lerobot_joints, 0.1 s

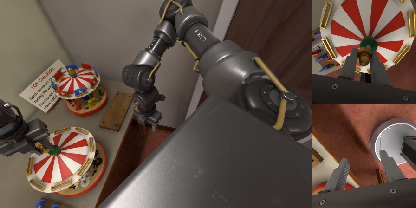R joints 96 34 -126 136 -63 -19 83, 349 -250 182, 0 0 -100, -98 -21 0, 57. L joints 104 13 -110 103 -71 10 170, 494 101 284, 0 1 -100, -16 -99 -1, 24. Torso joints 874. Base. Camera 103 -54 761, 43 -43 -80, -71 -71 0
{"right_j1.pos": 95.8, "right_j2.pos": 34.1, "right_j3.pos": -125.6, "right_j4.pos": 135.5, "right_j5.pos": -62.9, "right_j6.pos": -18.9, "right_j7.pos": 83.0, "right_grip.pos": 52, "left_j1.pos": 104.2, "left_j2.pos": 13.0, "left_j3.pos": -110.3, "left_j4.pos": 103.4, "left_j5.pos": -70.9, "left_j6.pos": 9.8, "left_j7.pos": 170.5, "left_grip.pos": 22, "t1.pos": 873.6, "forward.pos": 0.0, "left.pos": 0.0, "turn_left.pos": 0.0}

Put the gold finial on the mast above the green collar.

{"right_j1.pos": 95.9, "right_j2.pos": 33.8, "right_j3.pos": -125.5, "right_j4.pos": 135.7, "right_j5.pos": -63.0, "right_j6.pos": -18.8, "right_j7.pos": 83.4, "right_grip.pos": 52, "left_j1.pos": 103.3, "left_j2.pos": 11.9, "left_j3.pos": -110.7, "left_j4.pos": 101.6, "left_j5.pos": -70.1, "left_j6.pos": 9.0, "left_j7.pos": 171.2, "left_grip.pos": 17, "t1.pos": 873.5, "forward.pos": 0.0, "left.pos": 0.0, "turn_left.pos": 0.0}
